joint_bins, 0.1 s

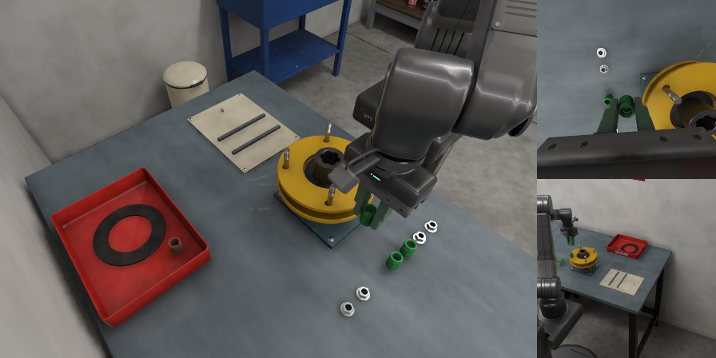R joints -28 36 82 0 62 28, 540 179 152, 0 0 -100, -1 -100 0, 23. Torso joints 493. Base. Camera 843 299 581, -41 -49 -77, -76 65 -1

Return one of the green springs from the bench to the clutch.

135 124 126 128 134 121 38 128 128 128 128
